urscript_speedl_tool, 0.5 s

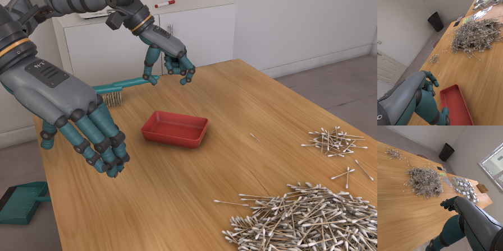R -148 280 365, 0 100 0, 95 0 -31, 96, tips 15 -12 123, 21 106 124, 4 106 125, -13 107 122, -28 104 102. L -49 352 712, -1 100 0, -99 -1 11, 36, tips 16 -11 115, 16 -80 112, 6 -44 75, -10 -40 66, -21 -39 60. Camera 524, -1 55 83, 100 1 0

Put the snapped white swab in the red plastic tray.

speedl(in_tool([0.000, 0.000, 0.000, 0.00, 0.00, 0.00]), a=5) # right
rq_move(0) # right
set_thumb([0.000, 0.000, 0.000]) # right
set_index([0.000, 0.000, 0.000]) # right
set_middle([0.000, 0.000, 0.000]) # right
set_ring([0.000, 0.000, 0.000]) # right
set_little([0.000, 0.000, 0.000]) # right
speedl(in_tool([-0.039, -0.210, 0.057, 0.00, 0.02, -0.32]), a=5) # left
rq_move(228) # left
set_thumb([0.004, -0.031, -0.006]) # left
set_index([0.002, 0.022, 0.000]) # left
set_middle([0.000, 0.000, 0.000]) # left
set_ring([0.000, 0.000, 0.000]) # left
set_little([0.000, 0.000, 0.000]) # left
